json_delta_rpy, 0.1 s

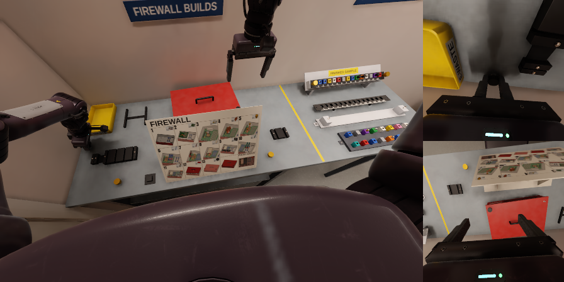R 536 -201 340, 0 0 -100, 0 100 0, 110. L 549 540 25, -2 41 -91, -100 -6 0, 24. Base. Camera 122 -9 665, 48 -8 -87, -17 -99 0

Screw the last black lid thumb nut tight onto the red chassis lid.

{"left": {"position": {"x": -0.3, "y": -0.3, "z": 14.2}, "grip": 0.12}}
